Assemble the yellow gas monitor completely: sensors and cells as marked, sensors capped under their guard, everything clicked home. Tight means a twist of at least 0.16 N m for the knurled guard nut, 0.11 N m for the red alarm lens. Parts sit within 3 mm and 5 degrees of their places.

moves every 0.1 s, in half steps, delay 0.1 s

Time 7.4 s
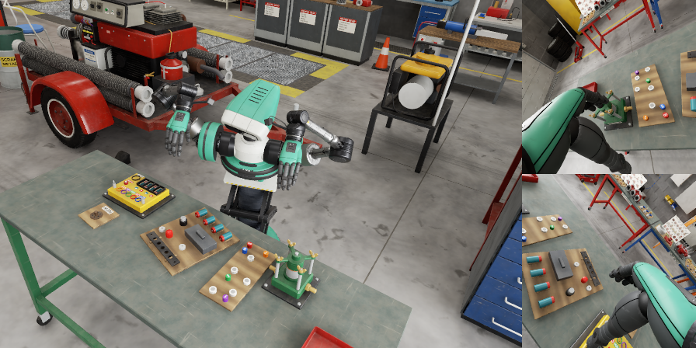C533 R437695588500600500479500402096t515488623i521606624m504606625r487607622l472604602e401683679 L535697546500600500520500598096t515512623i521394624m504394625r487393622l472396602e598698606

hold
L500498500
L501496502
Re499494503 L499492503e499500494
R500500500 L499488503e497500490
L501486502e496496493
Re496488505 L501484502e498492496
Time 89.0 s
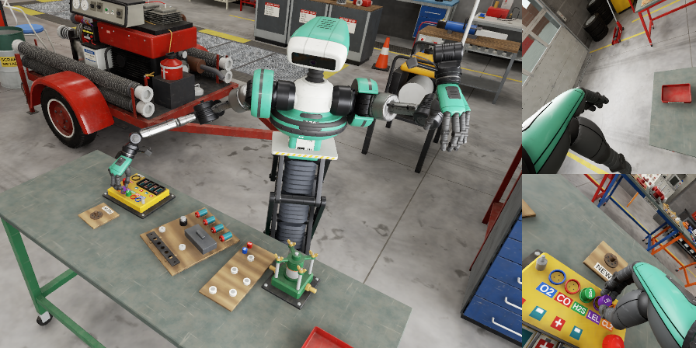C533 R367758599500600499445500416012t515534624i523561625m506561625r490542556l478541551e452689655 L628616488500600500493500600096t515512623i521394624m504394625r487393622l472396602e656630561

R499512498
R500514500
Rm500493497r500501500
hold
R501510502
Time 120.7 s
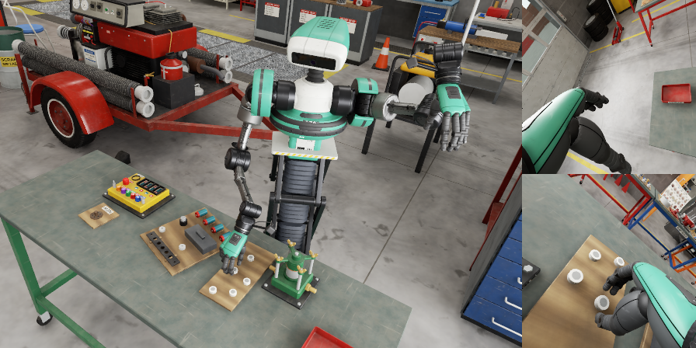C533 R494769501500600500444500417038t515520625i523573626m506573625r490540566l478539560e491719606 L628616488500600500493500600096t515512623i521394624m504394625r487393622l472396602e656630561

R501508502i500489500m500489500
R501504502t500504500i500496500m500495500
R498504501t500501500i500498500m500497500
Rt500503499i500499499m500499499l501500499
Rt501508498i499496499m500496498r500500497l501500497
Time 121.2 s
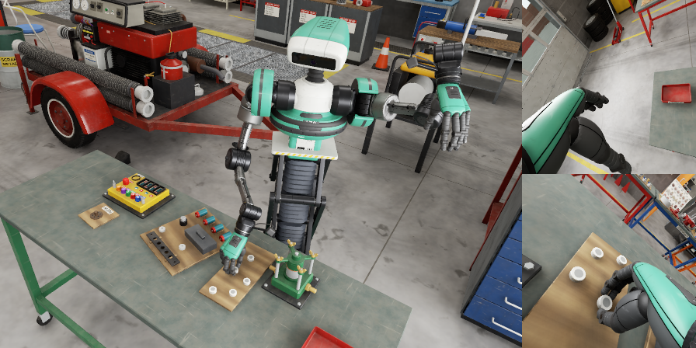C533 R494770501500600499444499417022t515527624i524563625m506563625r490540566l479539560e491719606 L628616488500600500493500600096t515512623i521394624m504394625r487393622l472396602e656630561

Rt501512497i499495499m500495498
Rr500500497
R496496502t501513497i500495499m500495499r500500497l501500498
R492486507l501500498
R481476515i499494498m500494498r500500497l500500498
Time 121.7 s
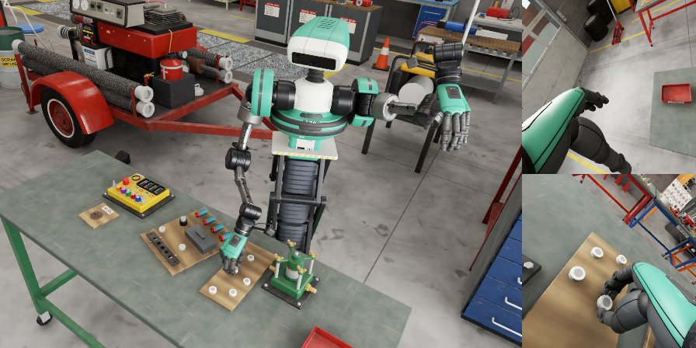C533 R494769502500600499444500417019t515529624i524562625m506563625r490540562l479539556e490719607 L628616488500600500493500600096t515512623i521394624m504394625r487393622l472396602e656630561

R463470529r500500497l500500498
R444466544
R428466557r500501497l500501498
R420466562e443486563
R419468564e441480564
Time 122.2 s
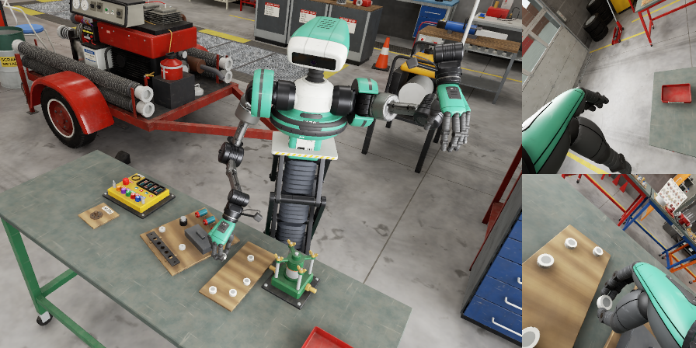C533 R478761513500600499444499417019t515528624i523562625m507563625r490540558l478540553e480718620 L628616488500600500493500600096t515512623i521394624m504394625r487393622l472396602e656629561

R421470563r500501499l500501498
R421474563
R419474564
R417474565r500501499
R417476565
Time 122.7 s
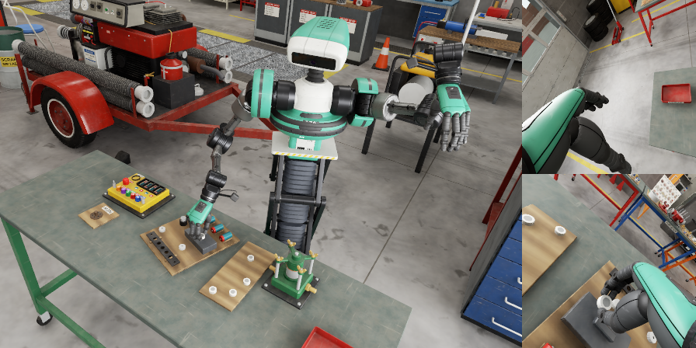C533 R457753530500600499445499417019t515528624i523562625m507563625r490541557l478541551e467710637 L628616488500600500493500600096t515512623i521394624m504394625r487393622l472396602e656630561

R419478564
R419478564r499501499l500501500
R417478565
R417480565
R417482565
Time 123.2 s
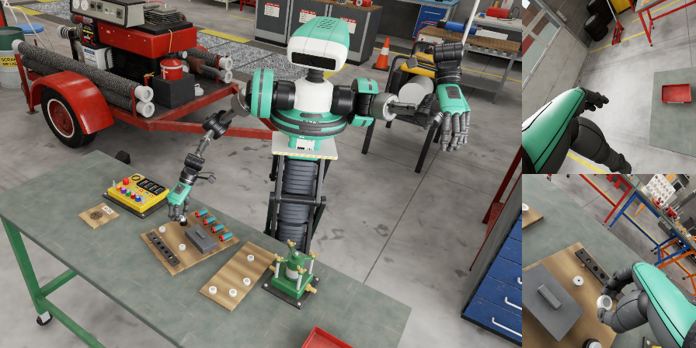C533 R435748547500600499445499417019t515528624i523562625m507563625r490543556l478542551e462701653 L628616488500600500493500600096t515512623i521394624m504394625r487393622l472396602e656630561

R418484567
R418486567
R416490568
R415492566
R418494567
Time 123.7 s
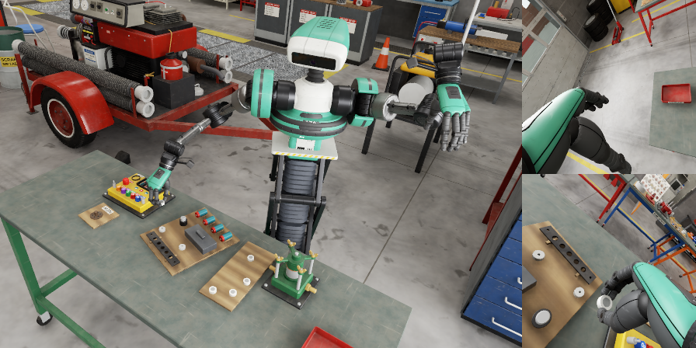C533 R413744565500600499445499417019t515528624i523562625m507563625r490543556l478542551e461694663 L628616488500600500493500600096t515512623i521394624m504394625r487393622l472396602e656630561

R418498567e493474520
R418506567
R417514565
R428524560
R442536547
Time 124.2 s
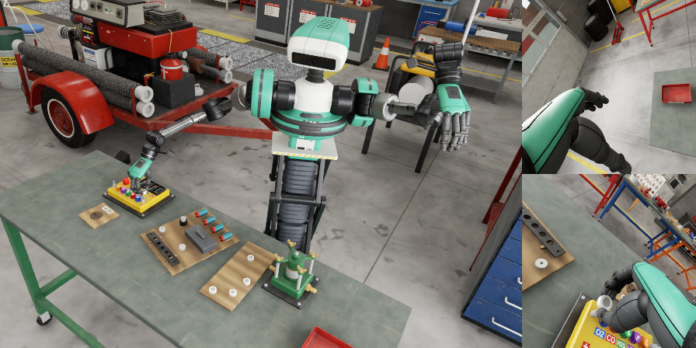C533 R391747582500600499445499417019t515528624i523562625m507563625r490543556l478542551e459689665 L628616488500600500493500600096t515512623i521394624m504394625r487393622l472396602e656630561

R463540532
R483536516
R497526506
hold
R500502500
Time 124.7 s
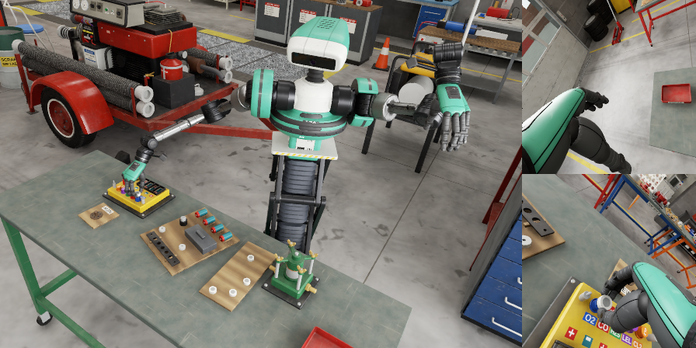C533 R386755586500600499445499417019t515528624i523562625m507563625r490543556l478542551e459691663 L628616488500600500493500600096t515512623i521394624m504394625r487393622l472396602e656630561

hold
hold
R501504497
R501510497
R502512499
R500510500
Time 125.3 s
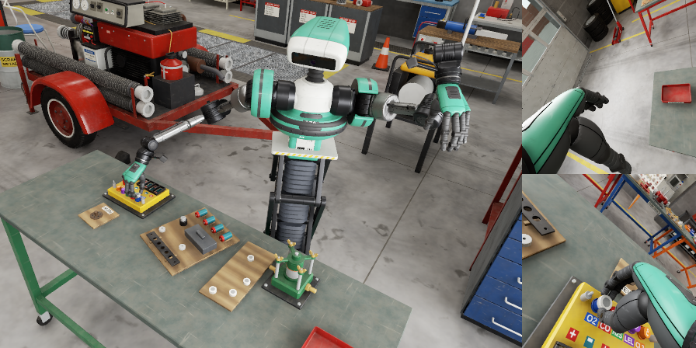C533 R386757586500600499445499417019t515528624i523562625m507563625r490543556l478542551e459691662 L628616488500600500493500600096t515512623i521394624m504394625r487393622l472396602e656630561

R500510500
R500510500
R500508500
R500508500
hold
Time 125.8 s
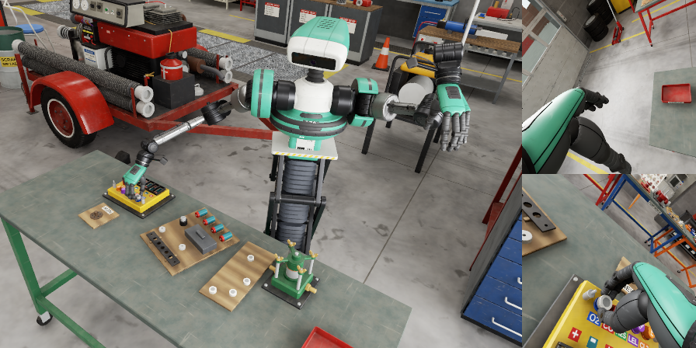C533 R386759586500600499445499417019t515528624i523562625m507562625r490543556l478542551e459692662 L628616488500600500493500600096t515512623i521394624m504394625r487393622l472396602e656630561

hold
R500500500t500509498i500496499m499495498
R500498500t500503500i500499500m500498500
Rt500499500i500501500m500501500
Rt500499500i500501500
R501498502t500498500i500502500m500502500
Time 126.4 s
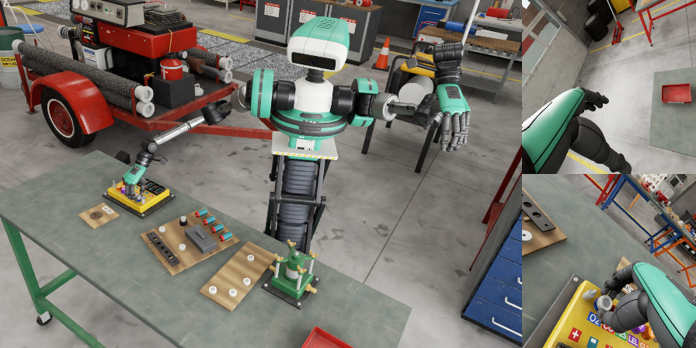C533 R386759586500600499445499417021t515527624i524563625m507563625r490543556l478542551e459692662 L628616488500600500493500600096t515512623i521394624m504394625r487393622l472396602e656630561

Rt500498500i500503500m500503500
R500496500t500495500i500507500m500508500r500499501l500499501
R499494498t500499500i500504500m500503500r500499502l501497503
R499484498t500495500i500507500m500507500r500500505l500499503
R504476498t500497500m500504500r500499504l501498506
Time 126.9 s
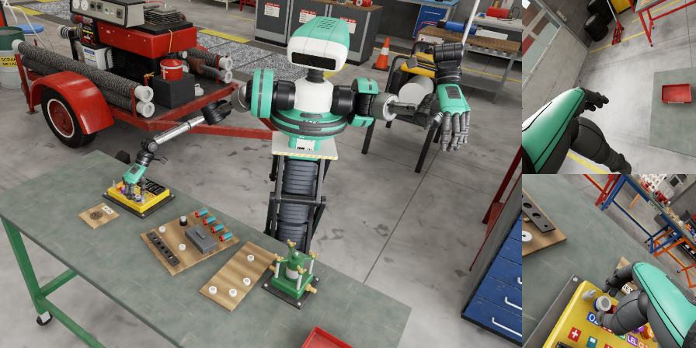C533 R386757586500600499445499417032t515523624i524569625m507569625r490542558l478540553e459692662 L628616488500600500493500600096t515512623i521394624m504394625r487393622l472396602e656630561

R525474487i500504500r500499507
R548478472t500499500l501500502
R571486459r500499504l501500502
R585492452r500500502
R592496448l500500502
